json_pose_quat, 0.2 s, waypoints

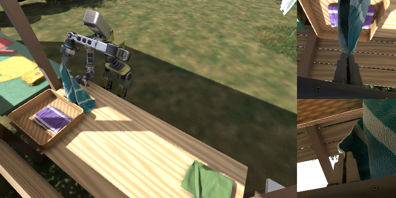R 501 -36 972, 100 -5 -5, 5 100 0, 3. L 504 3 1239, 64 -6 -76, 16 99 6, 3. Base. Camera 977 999 1936, -58 -31 -75, -53 85 6
{"right": {"position": [0.501, -0.036, 0.972], "rotation": [0.690, 0.021, 0.723, -0.017], "gripper": 0.003}, "left": {"position": [0.504, 0.003, 1.239], "rotation": [0.344, 0.085, 0.935, 0.000], "gripper": 0.003}, "base": [0.000, 0.000, 0.000]}

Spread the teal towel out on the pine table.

{"right": {"position": [0.500, -0.038, 0.981], "rotation": [0.682, -0.002, 0.731, -0.022], "gripper": 0.004}, "left": {"position": [0.502, 0.011, 1.244], "rotation": [0.342, 0.103, 0.934, -0.003], "gripper": 0.004}}
